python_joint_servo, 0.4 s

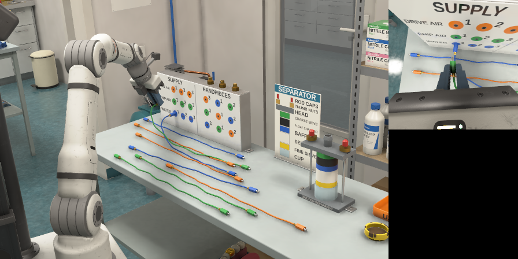R joints -52 23 86 -19 46 38, 498 481 124, 45 20 -87, 41 -91 1, 11. Torso joints 337. Base. Camera -160 -1192 722, 40 84 -37, 89 -45 -6
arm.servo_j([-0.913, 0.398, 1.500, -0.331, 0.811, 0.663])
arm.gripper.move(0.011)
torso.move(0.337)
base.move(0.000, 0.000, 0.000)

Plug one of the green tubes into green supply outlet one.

arm.servo_j([-0.932, 0.463, 1.435, -0.429, 0.875, 0.902])
arm.gripper.move(0.000)
